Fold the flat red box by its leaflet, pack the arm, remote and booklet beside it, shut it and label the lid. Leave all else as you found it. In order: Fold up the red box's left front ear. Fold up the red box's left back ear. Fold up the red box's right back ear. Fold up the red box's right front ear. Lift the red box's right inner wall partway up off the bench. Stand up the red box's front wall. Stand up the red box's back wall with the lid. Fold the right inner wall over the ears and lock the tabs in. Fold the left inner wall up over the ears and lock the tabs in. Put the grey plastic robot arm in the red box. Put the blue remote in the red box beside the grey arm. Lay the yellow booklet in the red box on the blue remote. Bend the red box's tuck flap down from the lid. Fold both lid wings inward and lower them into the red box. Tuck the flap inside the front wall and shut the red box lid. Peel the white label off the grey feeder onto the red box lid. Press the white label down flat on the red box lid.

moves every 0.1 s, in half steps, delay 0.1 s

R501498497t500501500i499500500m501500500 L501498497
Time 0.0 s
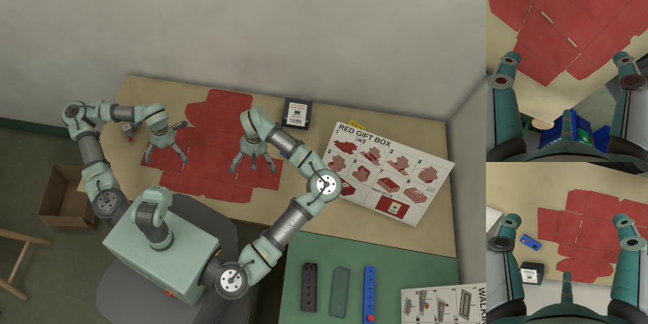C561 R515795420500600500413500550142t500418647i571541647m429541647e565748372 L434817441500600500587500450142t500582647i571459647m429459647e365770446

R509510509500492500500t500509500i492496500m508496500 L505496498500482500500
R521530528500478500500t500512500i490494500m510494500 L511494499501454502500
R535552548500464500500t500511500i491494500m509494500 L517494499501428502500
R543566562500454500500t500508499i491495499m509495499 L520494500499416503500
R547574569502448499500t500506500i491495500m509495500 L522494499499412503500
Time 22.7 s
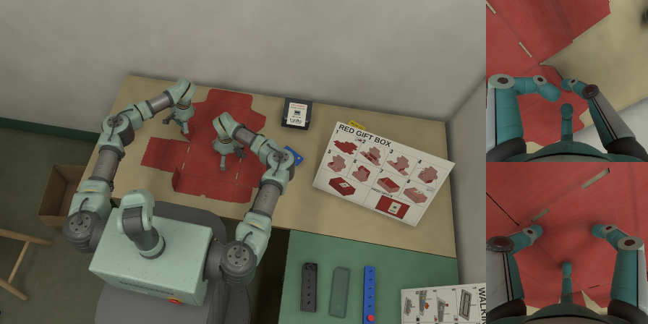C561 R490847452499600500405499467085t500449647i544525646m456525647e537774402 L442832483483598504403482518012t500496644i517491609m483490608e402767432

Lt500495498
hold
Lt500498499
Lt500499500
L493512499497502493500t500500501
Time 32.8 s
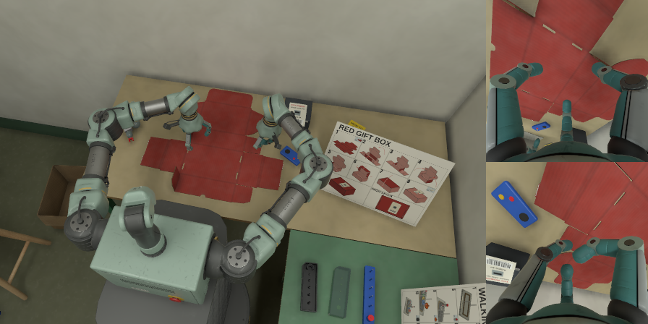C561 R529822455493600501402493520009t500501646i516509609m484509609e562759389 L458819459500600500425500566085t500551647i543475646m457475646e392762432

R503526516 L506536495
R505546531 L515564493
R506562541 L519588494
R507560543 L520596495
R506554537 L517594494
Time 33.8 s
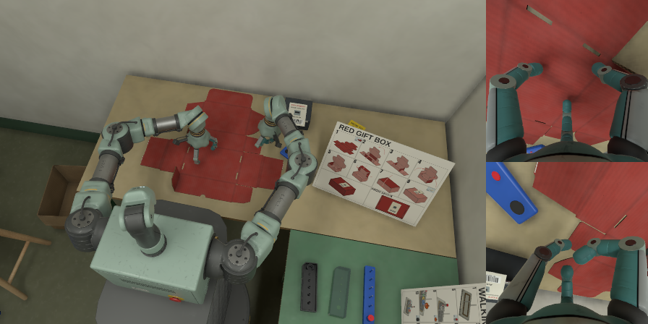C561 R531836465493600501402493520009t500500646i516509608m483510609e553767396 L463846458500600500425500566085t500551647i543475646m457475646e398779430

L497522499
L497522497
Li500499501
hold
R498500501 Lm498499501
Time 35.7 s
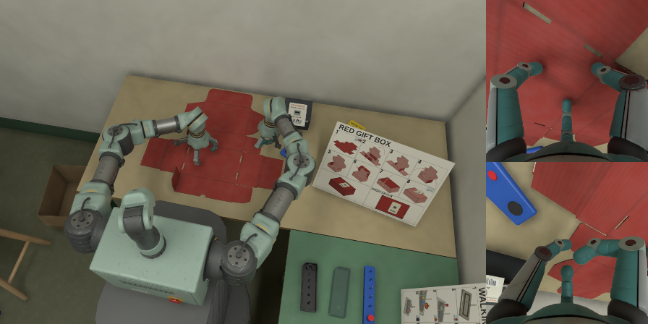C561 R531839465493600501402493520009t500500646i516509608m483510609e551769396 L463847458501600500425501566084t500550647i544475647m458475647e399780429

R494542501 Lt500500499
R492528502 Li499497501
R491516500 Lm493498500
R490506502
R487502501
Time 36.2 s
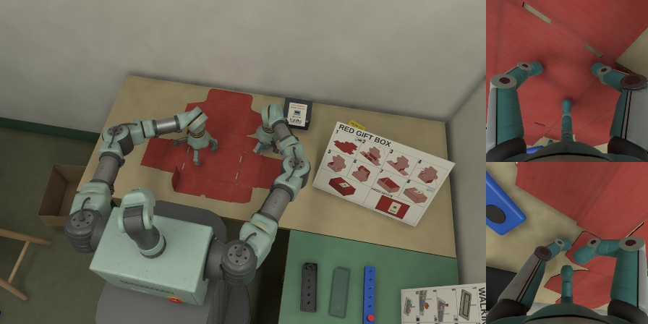C561 R530848465493600501402493520009t500500646i516509608m483510609e548775397 L463847458501600499425501566084t500550646i544475647m458475647e398781429

R486500502 Lt500500501m492498501
R481500502
R479498503t500499501
R483496501
R487494501t500501500 Lm492497501
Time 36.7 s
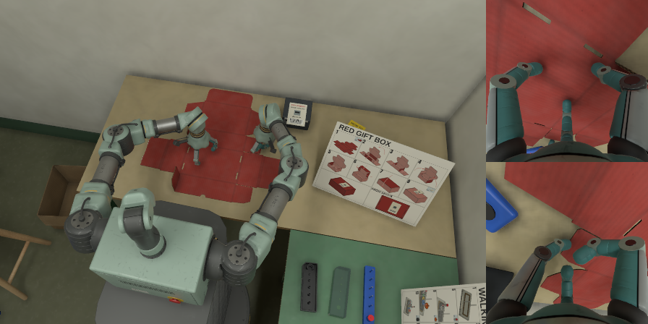C561 R527848466493600502402493520010t500499647i516509608m483510609e547775398 L463847458501600499425501566084t500550647i544475647m457475646e399780429

R489492501t500503499
R491488500t500504499
R491482500499498498500t500505498 Lt500501500
R491478500499498494500 Lm491497501
R489474501497500488500
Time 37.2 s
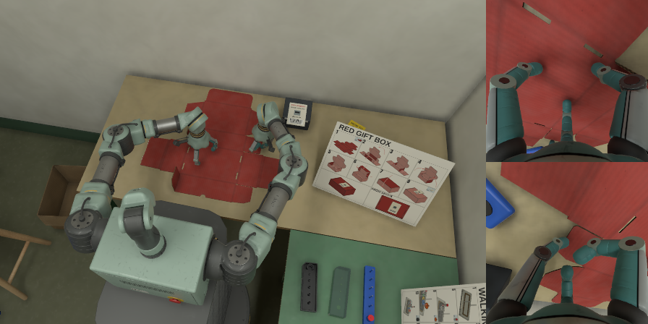C561 R526846466494600501402494520012t500495650i516509608m483510609e546774398 L463847458500600499425501566084t500550647i544475647m457475646e399780429

R486470502497500484500t500507496 Li499496501
R481466502496500482500t500508496
R475462503495500480500t500508495
R469464505495500478500t500509495
R465464505495500478500t500510494 Lm491496501
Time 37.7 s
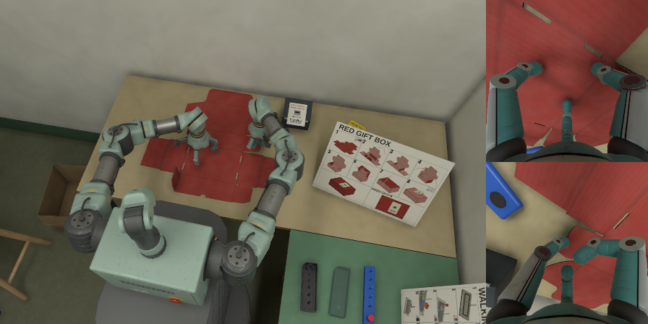C561 R524840466505600499402505520012t500496649i516509608m483510609e543768401 L463847458501600499425501566085t500550647i544475646m457475646e399780429

R463468506496498482500t500511494
R463472506t500511493
R471484504499500494500t500512493
R481494502499500498500 Lm491496501
Rt500510494
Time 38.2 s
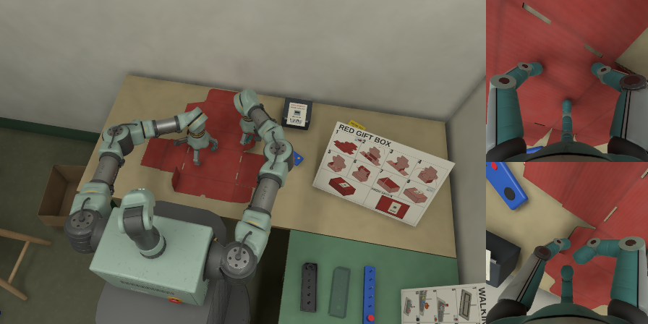C561 R519833467517599497403517519010t500499647i516509608m483510609e535763405 L463847458501600500425501566085t500550647i544475646m456475647e399780429

hold
hold
hold
hold
Rt500506497
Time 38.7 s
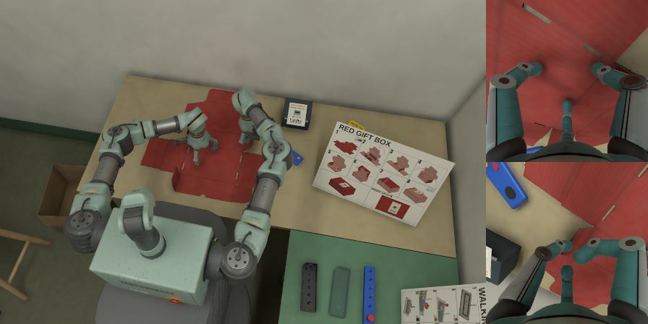C561 R518833468517598497404518519011t500503645i516509608m483510609e534762405 L463847458501600500425501566085t500550647i544475646m456475647e399781429

Lm491496500
R509506496501500513500t500505498
R533502491505500526500t500504498
R556514488507500539500t500503499 Lt500502500
R566530485508500541500t500501500 Lm494498501
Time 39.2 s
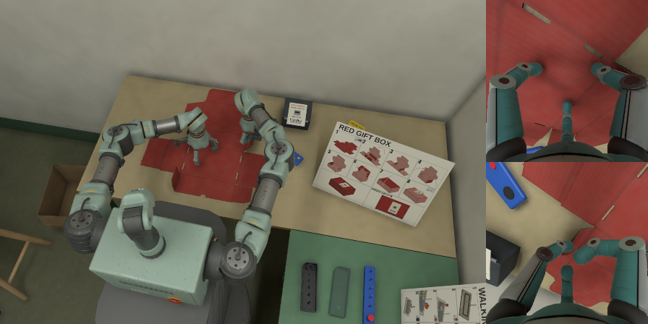C561 R520833467509600498402509519013t500506643i516509608m483510609e542764402 L463847458501600499425501566087t500550647i544474646m454473646e399780429

R562556487507500534500t500495503 Li499497502m495498501
R548578489506500528500t500494503 Lm495499501
R516570497505500520500
R477544504
R448502511 Lt500497500i495502500m503502500
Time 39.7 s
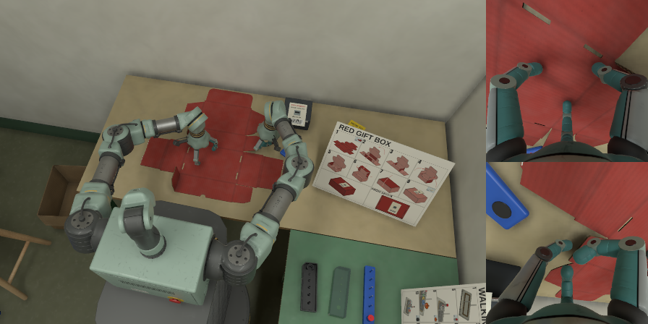C561 R530844465488599502403488519010t500501646i516509608m483510609e551773396 L463847458501600499425501566087t500551647i544475647m454474647e398780429

R438470513 Lt500492499i490505499m509505499
R436448514 Lm510505499
R433442513 Li491505500m509505500
R423452513501500506500 Lt500497500i493503500m507503500
R416468514503500516500 Lt500500501i495501501m504502501
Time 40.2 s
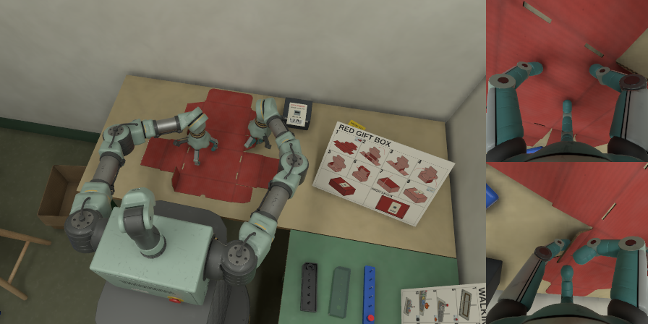C561 R518840468486599503403486519010t500499647i516509608m483510609e546771399 L463847458501600499425501566081t500546646i544476646m457476646e399781429

R416494514506500528500 Lt500502501m503501501
R423516513508500538500t500502499 Li496500501m502500501
R435534512508500541500 Lt500503501i497500501m501500501
R448544511507500534500t500503499
R463546506504500523500 Lt500504501i498499501
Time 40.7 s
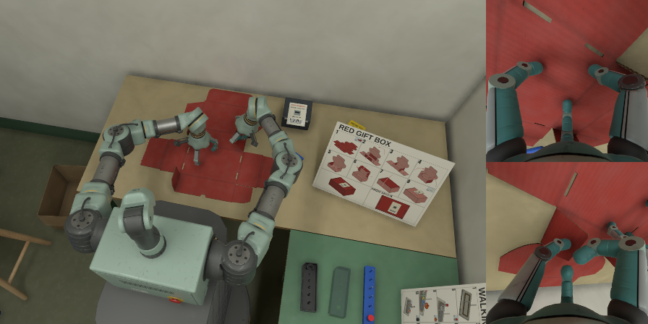C561 R501839471468594507407467518010t500499647i516509608m483510609e541776400 L463847458501600500425501566081t500546646i545476646m457476646e399781429

R475542503 Lm500499501
R486528502
Rt500499500
R504486498499500494500
R517460494498500486500t500498501
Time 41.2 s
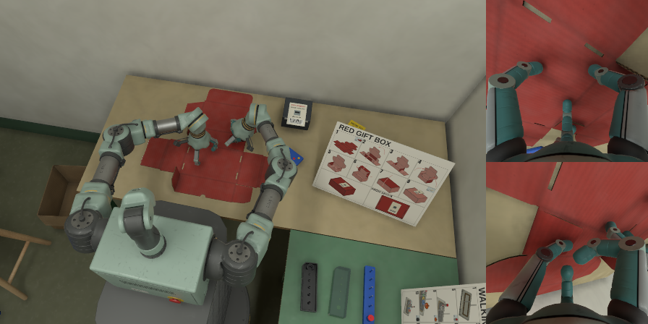C561 R496846472458591508411458518011t500502646i516509608m483510609e538782400 L463847458501600500425500566081t500545646i545476646m457476646e399780429

R530432493496500477500t500498501
R540418491495500469500t500498501
R546414486492500464500t500498501
R553418476492500458500t500499500
R551440453492500464500
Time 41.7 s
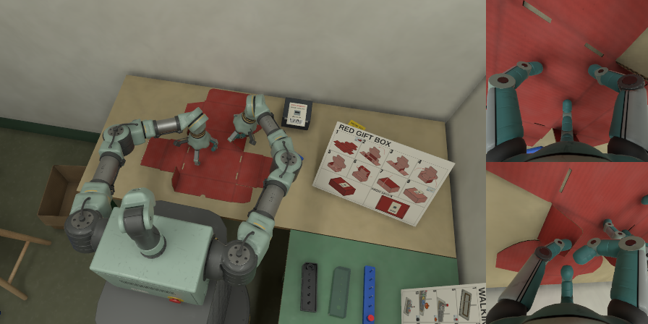C561 R502834471473596506406473518009t500500647i516509608m483510609e541771401 L463847458501600500425500566081t500545646i545476646m457476646e399780429

R544470423494500472500t500501500
R534502397e584500453
R528518384e592518441
R525526381e587528436
R523526382499500498500
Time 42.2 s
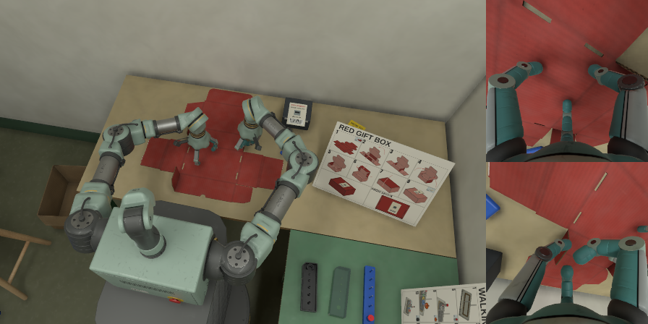C561 R512828455492600502402491519009t500500647i516509608m483510609e555764394 L463847458501600500425500566081t500545646i545476646m457476646e399781429

R520528381
R519528382
R520528381
R521528383
R520532390497500499500
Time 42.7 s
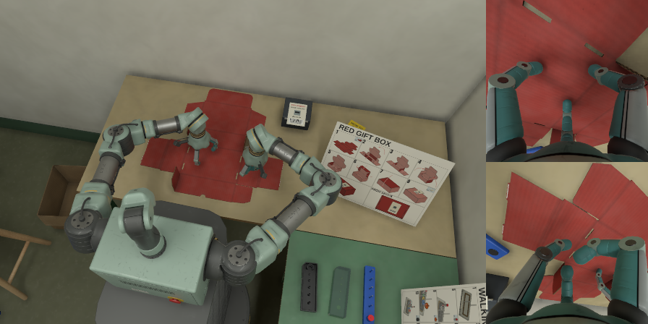C561 R517834429492600503402492519009t500500647i516509608m483510609e571769379 L463847458501600500425500566081t500545646i545476646m457476646e399780429

R515540399
R507548429
R500554461
R494548487
R493536499
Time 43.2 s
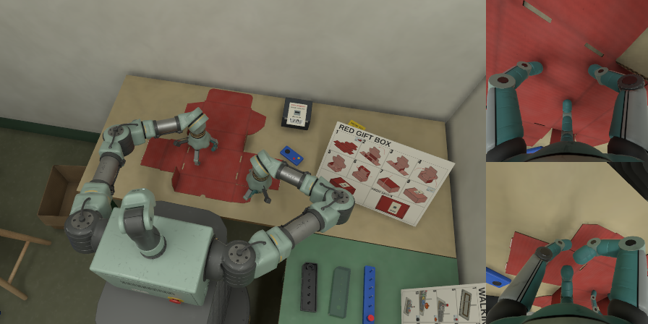C561 R520843411493600502402493520009t500500647i516509608m483510609e579775368 L463847458501600500425500566081t500545646i545476646m457476646e399781429

R492520502
R490508502
R486502502
R484500503t500499500
R479500503
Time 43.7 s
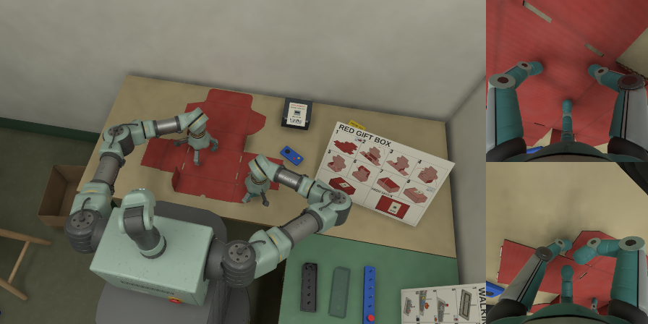C561 R518848411493600502402493519010t500501647i516509608m483510609e577778369 L463847458501600500425500566081t500545646i545476646m457476646e399780429

R477500504
R482498504
R486494502
R490492502t500503499
R492490502t500504498
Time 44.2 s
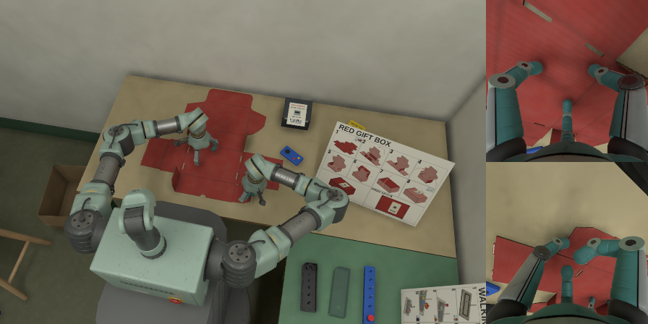C561 R516848411493600502402493520011t500497648i516509608m483510609e576778371 L463847458500600500425500566081t500546646i545476646m457476646e399781429

R492484502499500498500t500505498
R492478502499500494500t500507497
R489474501498500490500t500508496
R486470502498498486500t500509495
R482468504496498482500t500509495
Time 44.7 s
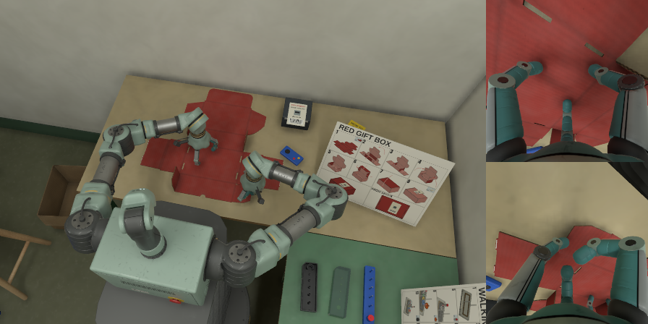C561 R515845411496600501402496520012t500496649i516509608m483510609e575776373 L463847458500600500425500566081t500546646i545476646m457476646e399780429

R476464505497498479500t500510495
R469462505496500477500t500511494
R466464507496500477500
R464466508496500482500t500512493
R464470508496500486500t500513492
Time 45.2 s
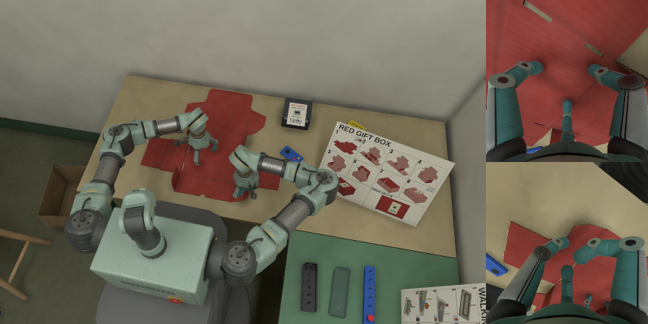C561 R511837412513599498403513520012t500496649i516509608m483510609e565768386 L463847458500600500425500566081t500546646i545477646m458476646e399780429

R470478507t500514492
R478490505t500513492
Rt500513492
R492504502
hold
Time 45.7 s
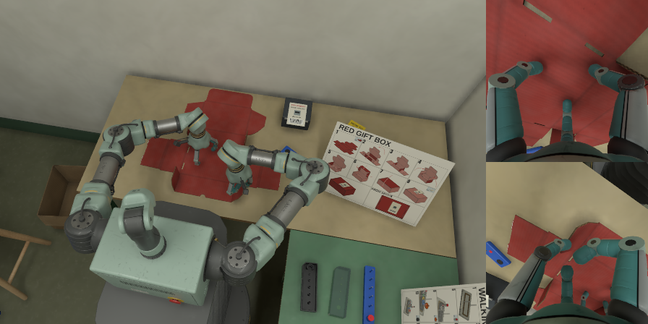C561 R507833413517598496404518520009t500500646i516509608m483510609e561765390 L463847458500600500425500566081t500546646i545477646m458476646e399780429

hold
hold
hold
Rt500505498
Rt500503499
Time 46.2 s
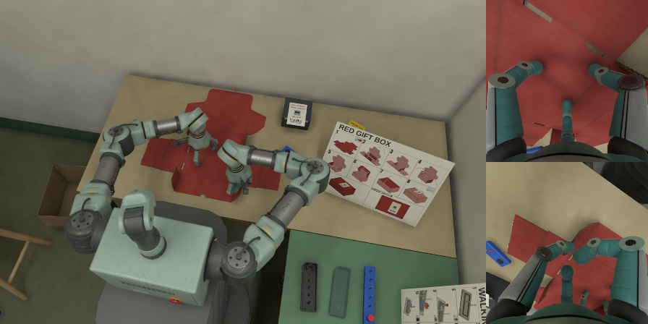C561 R507832413517598496404517520013t500506642i516509608m483510609e561765389 L463847458500600500425500566081t500546646i545477646m458476646e399781429

R494510501500498500500t500502500
hold
Rt500502500
Rt500502500
Rt500502500
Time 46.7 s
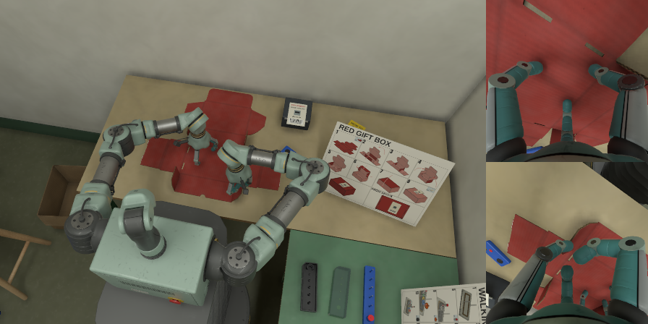C561 R507832413517598497403517519011t500502645i516509608m483510609e561765390 L463847458500600500425500566081t500546646i545477646m458476646e399781429

R508506498502500510500
R532500494505500526500t500506497e566512437
R555508490508500536500t500506497
R565524488508500541500t500504497
R560552488508500536500t500498500
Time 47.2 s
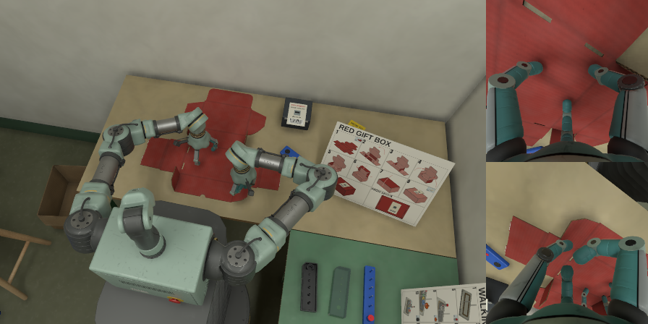C561 R511833412507600499402507519011t500503646i516509608m483510609e569767382 L463847458501600500425500566081t500545646i545476646m458476646e399780429

R548576489506500528500t500496501
R518572496505500520500
R479548503t500498501
R450506510
R437472511
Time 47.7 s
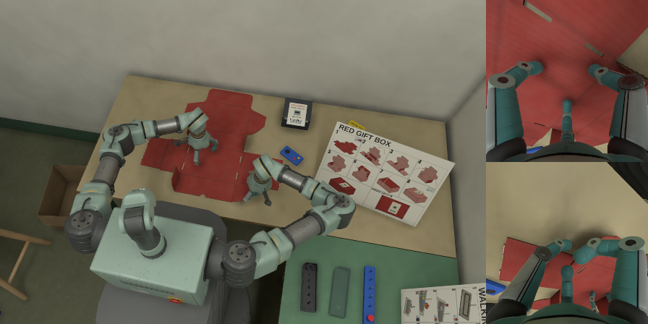C561 R518846410487599503403486519009t500500646i516509608m483510609e580777366 L463847458500600500425500566081t500546646i545476646m458476646e399780429

R435450512
R431442512
R424452513501500506500
R417468516503500516500
R417492516506500528500
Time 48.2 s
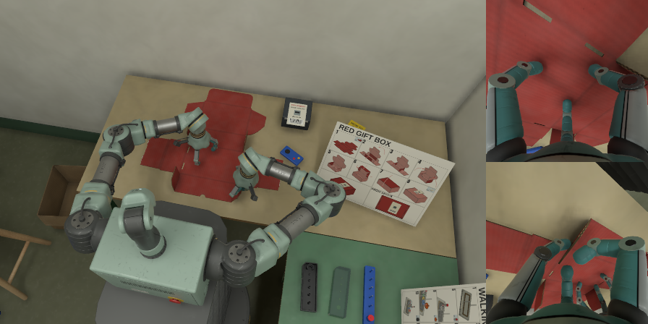C561 R504838413486599503403485519010t500499647i516509608m483510609e573776376 L463847458500600500425500566081t500546646i545476646m458476646e399780429

R421514514507500539500t500502499
R433532513507500539500
R448544511507500534500t500503499e492562477
R461544507505500522500e492550482
R474540505503500512500e491536491
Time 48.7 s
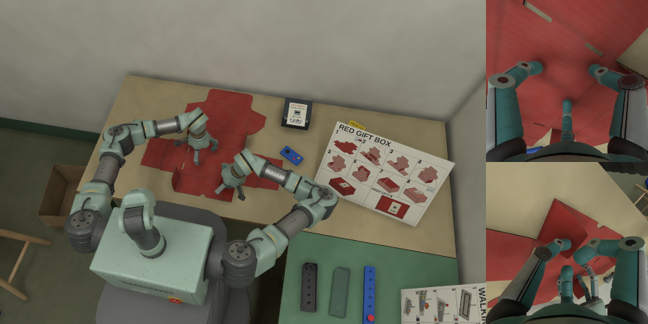C561 R487842416462592507410461518010t500501647i516509608m483510609e569789375 L463847458500600500425500566081t500546646i545476646m458476646e399780429

R484530503
hold
R502494499500500496500t500499500
R512466497498500490500
R523442496496500482500t500497501
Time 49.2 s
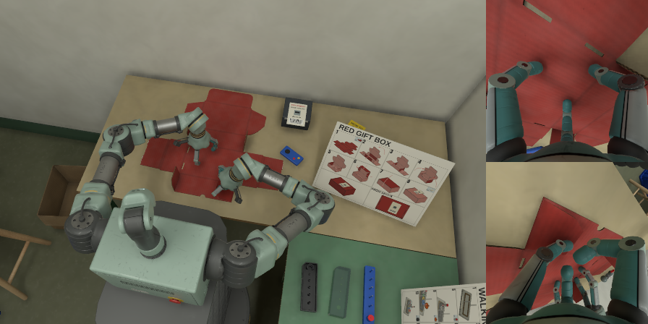C561 R485846417460591508411459518011t500502646i516509608m483510609e568790375 L463847458500600500425500566081t500546646i545476646m458476646e399781429

R531426495495500476500
R538424492495500469500t500498501
R542424492492500464500
R542432492492500464500
R536440492491500467500t500501500
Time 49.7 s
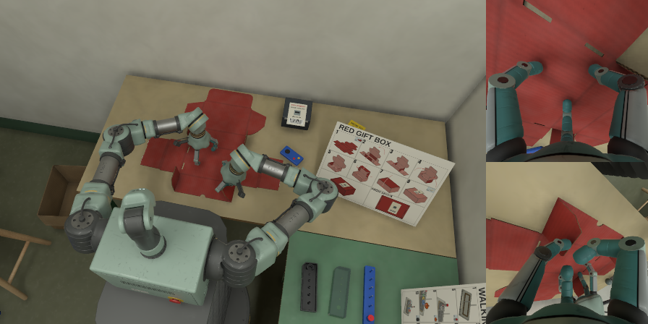C561 R492833415475597505405475519010t500499647i516509608m483510609e569778380 L463847458500600500425500566081t500546646i545476646m458476646e399781429

R526458495494500477500
R514476496
hold
hold
hold
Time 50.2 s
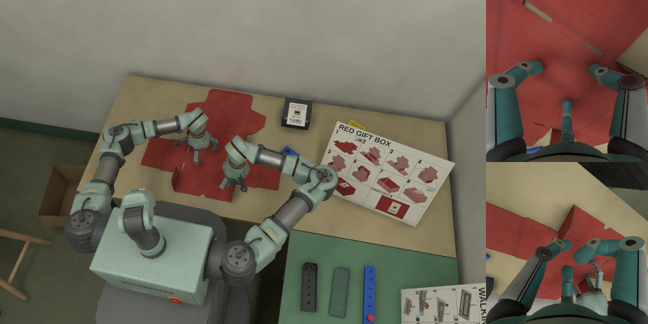C561 R498825414491600502402491519009t500500647i516509608m483510609e567767384 L463847458501600500425500566081t500546646i545476646m458476646e399781429

hold
hold
R499500503
hold
hold
hold
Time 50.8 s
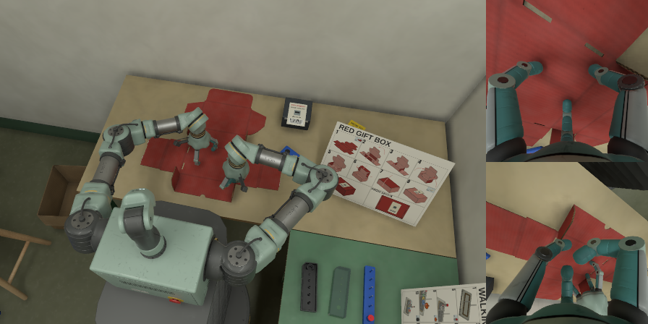C561 R498825414491600502402491519009t500500647i516509608m483510609e567767384 L463847458501600500425500566081t500546646i545476646m458476646e399781429

Rt500499500i501500501
Rt500486505i504502513m496502513
Rt500458509i520511533m481511533
Rt500437504i542524537m458524537
Rt500434495i549529524m451528524
Ri536521507m464521507
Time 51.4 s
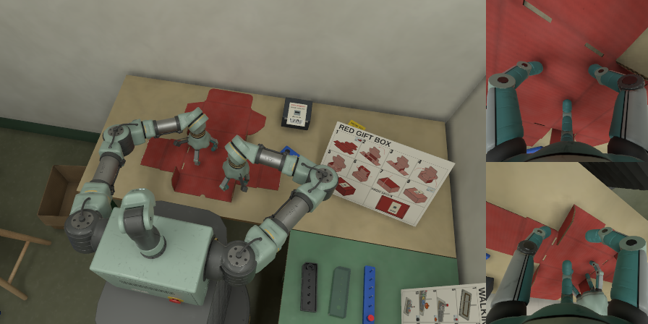C561 R498825414491600502402491519085t500450655i544525645m456526646e567767384 L463847458501600500425500566081t500546646i545476646m458476646e399781429

Rt500479493
Rm495503498
Ri502501499
R503496501
R519482509
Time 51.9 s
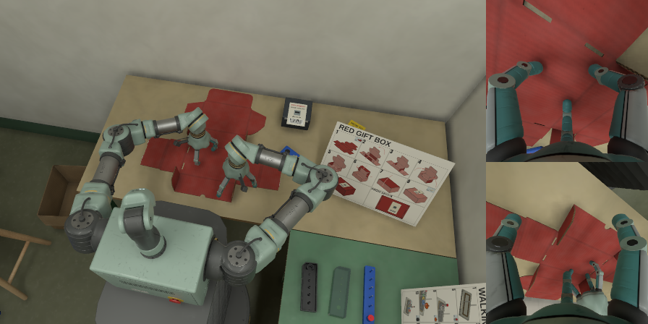C561 R498825414491600502402491519142t500418647i570541647m430541647e567767384 L463847458501600500425500566081t500546646i545476646m458476646e399781429

R543470518502500504500
R568462533506504519500
R583466543511506539500
R594472552515510557500
R599476558517512567500
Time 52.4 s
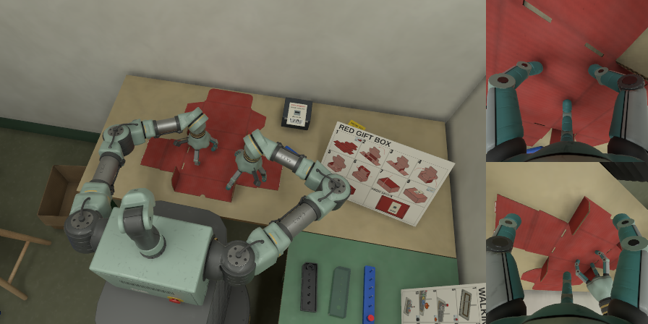C561 R509819420478597506405477521142t500418646i571541646m429541646e575766376 L463847458501600500425500566081t500546646i545476646m458476646e399781429

R600480560519512570500
R600488560519512570500
R597502553519512562500
R591518544517512552500
R577526533514508540500
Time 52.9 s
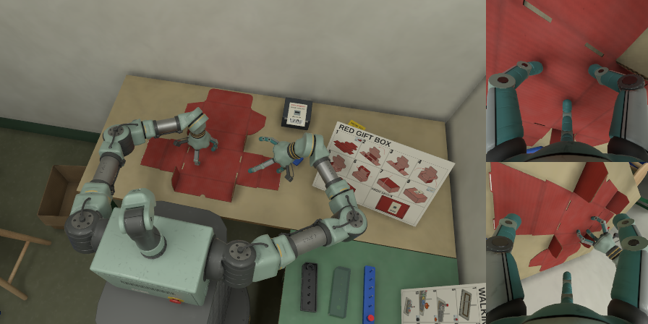C561 R531817433433571522432430522142t500418646i571541646m429541646e586778352 L463847458500600500425500566081t500546646i545476646m458476646e399781429

R556526523509506529500
R533516514
hold
hold
hold
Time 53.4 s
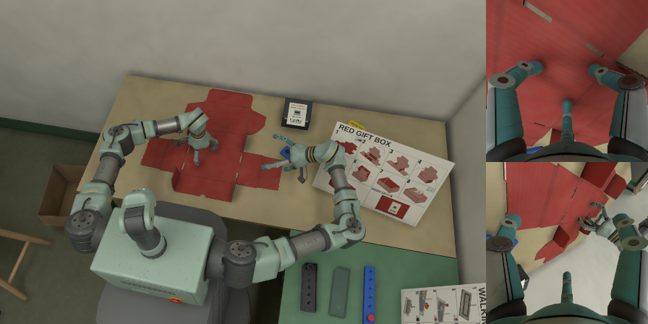C561 R539820436426561526442421520142t500418646i571541646m429541646e586782351 L463847458501600500425500566081t500546646i545476646m458476646e399781429

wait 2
R496522500
R494546501
R492562502
R492558502
R492544502
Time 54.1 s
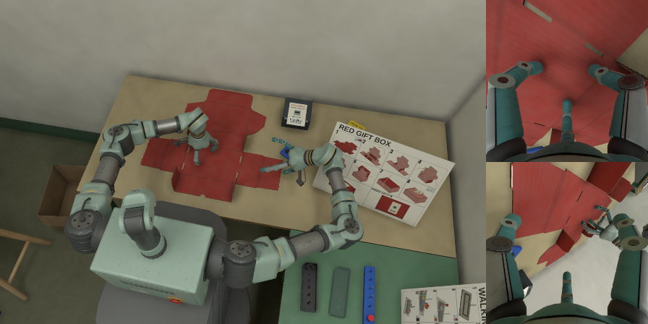C561 R538827437426561526442421520142t500418646i571541646m429541646e585784351 L463847458500600500425500566081t500546646i545476646m458476646e399781429

R492532502
R490516502
R487508501
R486500502
R483500501
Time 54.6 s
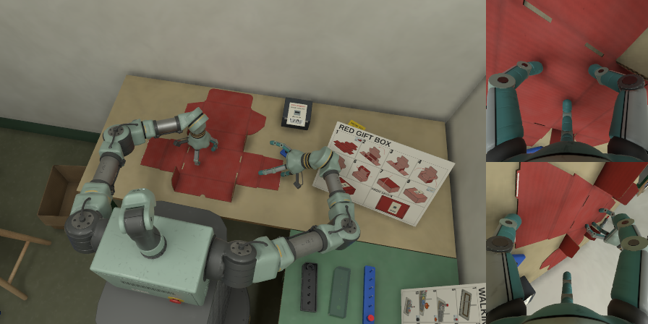C561 R536833437426562526442421520142t500419646i571541646m429541646e584788352 L463847458501600500425500566081t500546646i545476646m458476646e399781429

R482500504
R479498503
R482494504
R484488503499500498500
R484482503498500496500t500503502
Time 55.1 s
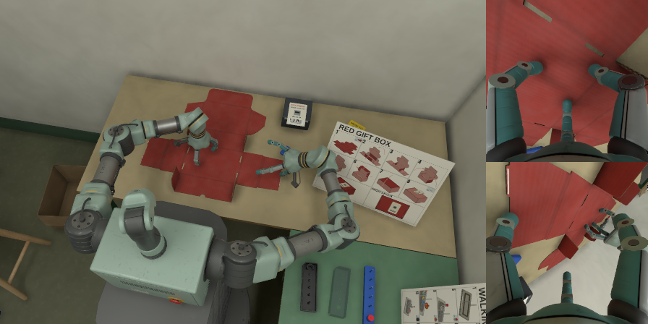C561 R534832437427563526441422521142t500415645i571541646m429541646e583787352 L463847458500600500425500566081t500546646i545477646m458476646e399781429

R482476504497500493500t500505503
R479472503496500491500t500507503
R476468505494500487500t500509503
R468464506493500485500t500510504
R462464508493500484500t500511504e495466533
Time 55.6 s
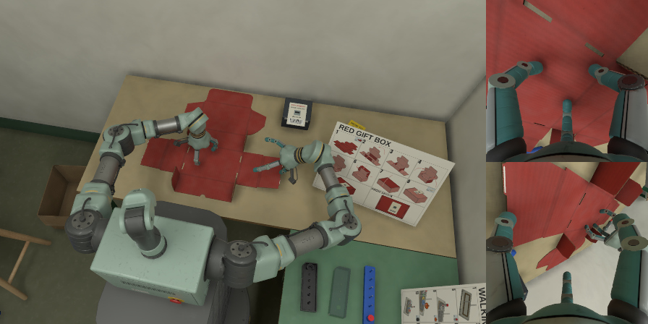C561 R531827438433570524433429523142t500413645i571541646m429541646e584783355 L463847458500600500425500566081t500546646i545477646m458476646e399781429

R456464509493500484500t500512504
R451468509493500484500t500513505
R446470511493500484500t500513505
R441476511493500484500t500513505
R438482513492500482500t500514505
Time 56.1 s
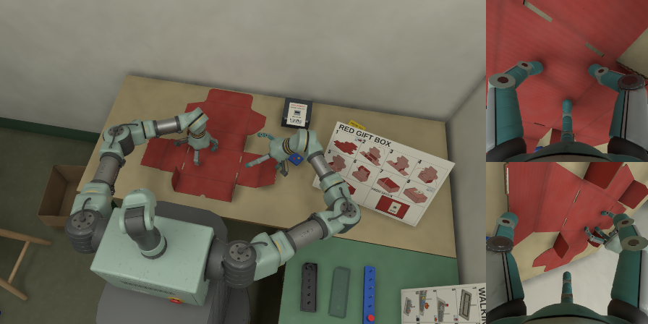C561 R524821440443580520425440526142t500415645i571541646m429541646e582777361 L463847458500600500425500566081t500546646i545477646m458476646e399781429

R438488513493500484500t500514504
R451496509495500489500t500514504
hold
hold
Rt500506502
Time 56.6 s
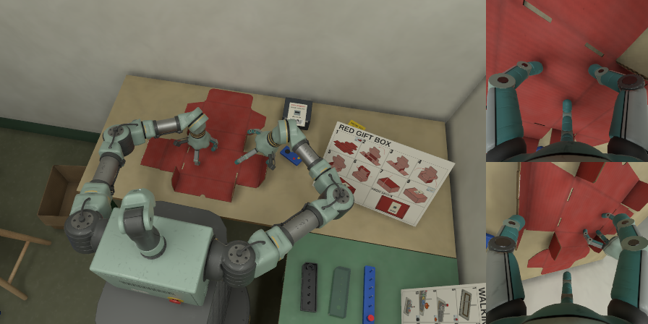C561 R516818442454587517418451529142t500424648i571541646m429541646e578772371 L463847458501600500425500566081t500546646i545476646m458476646e399781429

Rt500504501
Rt500502501
R508492498503500512500t500501500
R538466492509500524500t500499500
R571458483512500536500t500499500
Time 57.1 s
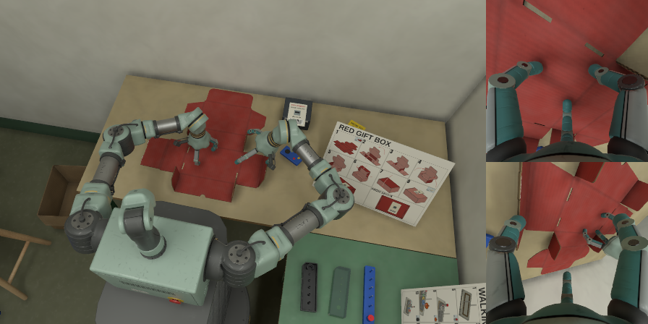C561 R516818441452586517419449529142t500425649i571541646m429541646e578772371 L463847458501600500425500566081t500546646i545476646m458476646e399781429

R599474477515500542500t500495498
R600514474515500542500t500495498
R589552479516500539500
R563574484515500537500
R537578490513500534500t500499500
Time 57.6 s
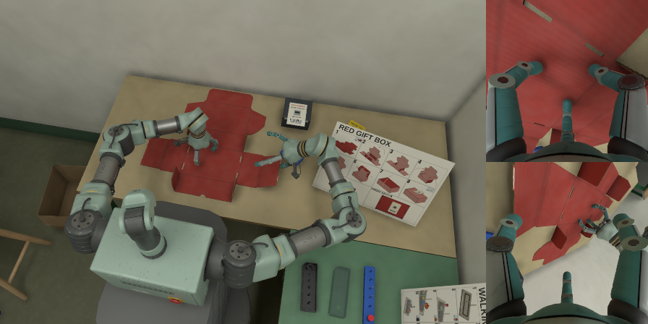C561 R535818437430566525437425522142t500419647i571541646m429541646e586777354 L463847458500600500425500566081t500546646i545477646m458476646e399781429

R515568493511500528500t500499500
R497552499507500521500
R481534502504500514500
R466518507502500508500
R453506508502500505500
